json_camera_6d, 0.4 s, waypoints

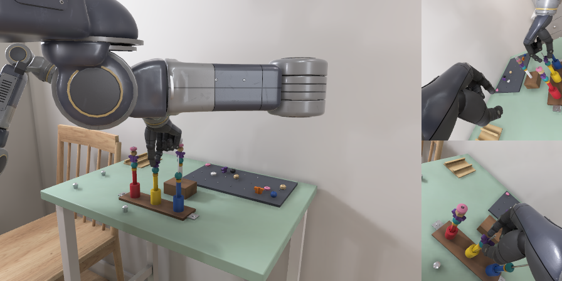R -144 49 803, -15 94 32, 26 -28 93, 7, tips 15 31 125, 15 63 126, 6 43 69, -10 40 64, -22 40 57. L -344 -97 907, 41 87 28, -91 42 3, 14, tips 15 -27 125, 15 -68 126, 6 -44 74, -10 -40 66, -22 -39 60. Base. Camera 391, 2 -97 -26
{"right": {"position": [-0.144, 0.049, 0.803], "rotation": [-0.955, -0.219, 0.199, 0.257, -0.278, 0.925], "gripper": 0.007, "thumb": [0.015, 0.031, 0.125], "index": [0.015, 0.063, 0.126], "middle": [0.006, 0.043, 0.069], "ring": [-0.010, 0.040, 0.064], "little": [-0.022, 0.040, 0.057]}, "left": {"position": [-0.344, -0.097, 0.907], "rotation": [0.090, 0.263, -0.961, -0.906, 0.422, 0.031], "gripper": 0.014, "thumb": [0.015, -0.027, 0.125], "index": [0.015, -0.068, 0.126], "middle": [0.006, -0.044, 0.074], "ring": [-0.010, -0.040, 0.066], "little": [-0.022, -0.039, 0.060]}, "base": [0.000, 0.000, 0.000]}

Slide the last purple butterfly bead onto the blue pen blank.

{"right": {"position": [-0.126, -0.011, 0.810], "rotation": [-0.970, -0.192, 0.149, 0.201, -0.288, 0.936], "gripper": 0.007, "thumb": [0.015, 0.031, 0.125], "index": [0.016, 0.062, 0.126], "middle": [0.006, 0.043, 0.072], "ring": [-0.010, 0.040, 0.066], "little": [-0.022, 0.040, 0.059]}, "left": {"position": [-0.344, -0.097, 0.907], "rotation": [0.090, 0.263, -0.961, -0.906, 0.421, 0.031], "gripper": 0.014, "thumb": [0.015, -0.027, 0.125], "index": [0.015, -0.067, 0.125], "middle": [0.006, -0.043, 0.074], "ring": [-0.010, -0.040, 0.066], "little": [-0.021, -0.039, 0.060]}, "base": [0.000, 0.000, 0.000]}
